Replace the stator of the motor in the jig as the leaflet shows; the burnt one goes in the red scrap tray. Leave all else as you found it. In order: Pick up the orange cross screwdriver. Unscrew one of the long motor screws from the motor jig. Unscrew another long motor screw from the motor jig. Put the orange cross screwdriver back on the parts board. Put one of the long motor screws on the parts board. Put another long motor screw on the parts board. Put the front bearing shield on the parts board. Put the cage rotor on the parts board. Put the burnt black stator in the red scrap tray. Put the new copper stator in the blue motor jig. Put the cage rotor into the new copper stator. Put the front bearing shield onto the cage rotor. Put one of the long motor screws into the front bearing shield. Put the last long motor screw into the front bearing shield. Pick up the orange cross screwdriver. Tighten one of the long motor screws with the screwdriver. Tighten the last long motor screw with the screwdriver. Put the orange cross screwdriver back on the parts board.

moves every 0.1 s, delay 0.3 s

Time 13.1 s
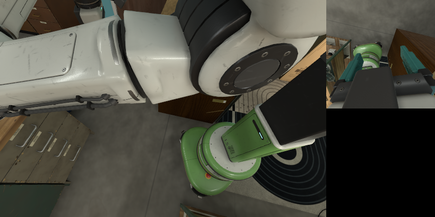C561 R450586359500600500482500598094e434542281 E400562

B506498497
B503499498
hold
hold
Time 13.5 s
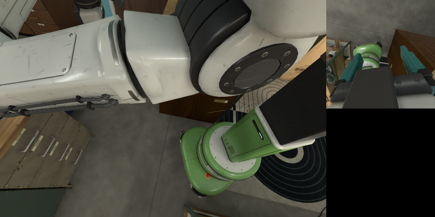C562 R450586358500600500482500598094e433542281 E400562

hold
R502500500
E508499
E523498
E545496
E570493
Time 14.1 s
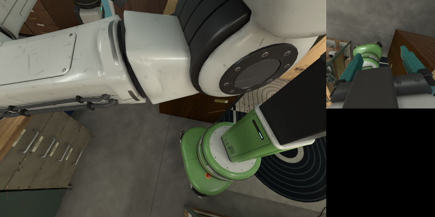C562 R450586358500600500482500598094e433542281 E400562

E594491
E616489
E635487
E652486
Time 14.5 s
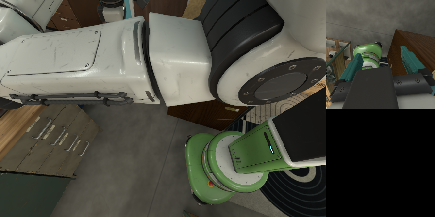C561 R470587364500600500498500600094e441542291 E409561

E665485
E674484
R501500499 E679483
E680483
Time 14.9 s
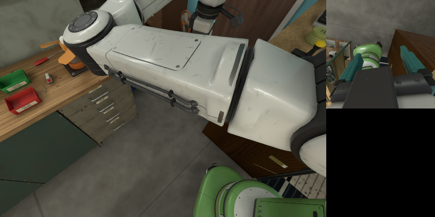C558 R543587360500600500551500586094e480543313 E441558

E676484
E669484
E657485
E642487
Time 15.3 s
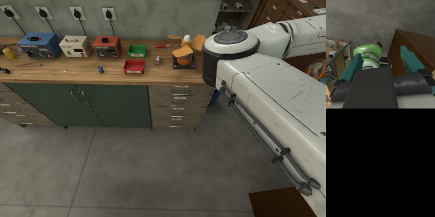C554 R625589280500600500599500517094e548544298 E491554

E623489
E602491
E578493
E553495
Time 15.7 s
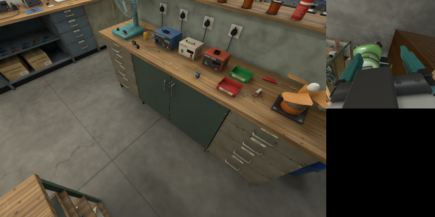C551 R630590199500600500591500458094e577545258 E525550

hold
hold
hold
hold
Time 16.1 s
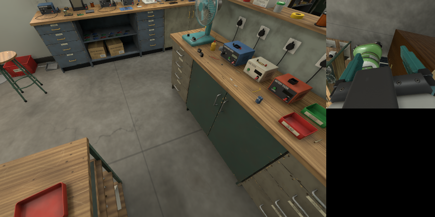C549 R609590152500600500568500427094e582546226 E547548

hold
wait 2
B501500499
B504498497
B509496493
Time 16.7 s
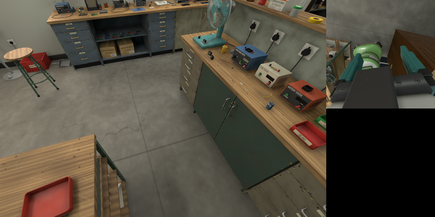C548 R605590147500600500565500424094e582546223 E550548

B515494489
B520492485
B524491481
B528489478
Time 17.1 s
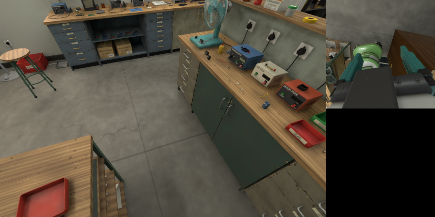C548 R605590147500600500565500424094e582546223 E550548

B531488476
B533487475
B534486474
B534486474
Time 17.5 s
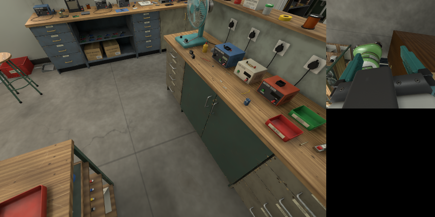C548 R605590147500600500565500424094e579546223 E550548

B533487475
R500501500 B530488476
B527489478
B526490482
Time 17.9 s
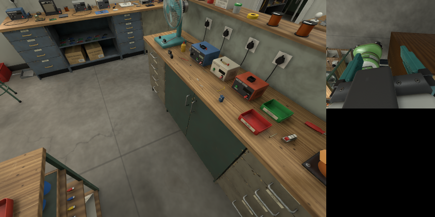C548 R607591149501600501565500424094e585547226 E550548

B521492485
B514494488
B509497493
hold
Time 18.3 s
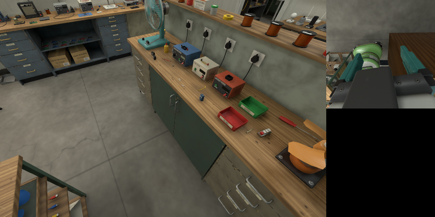C548 R609592151500600500565500424094e583549229 E550548

B502500501
B504500505
B507500509
B509500513
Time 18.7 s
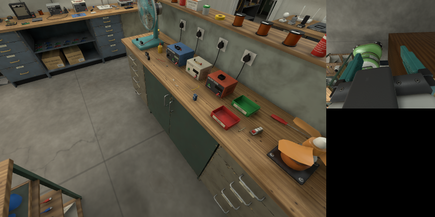C548 R609592151500600500565500424094e585549228 E550548

B511501516
B514501519
B518501522
B520502526
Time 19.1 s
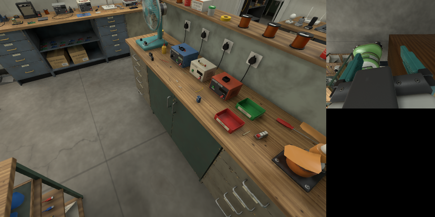C548 R609592151500600500565500424094e585548227 E550548

B522502529
B524502532
B527502535
B529503537
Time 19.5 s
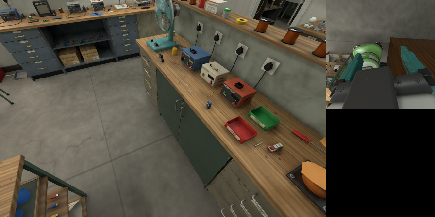C548 R609592151500600500565500424094e585549228 E550548

B531503539
B533503542
B534503545
B535503546
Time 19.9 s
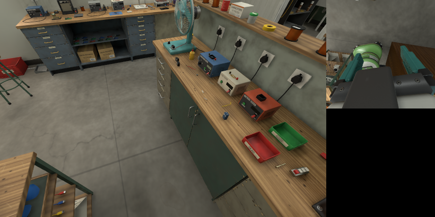C548 R609592151500600500565500424094e585548225 E550548

B537503547
B538504549
B539504551
B540504552
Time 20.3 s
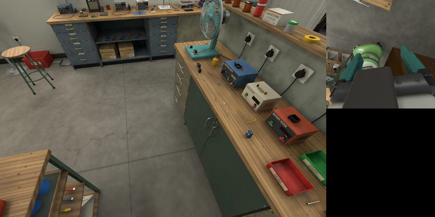C548 R609592151500600500565500424094e585549228 E550548

B541504552
B541504553
B541504554
B541504553
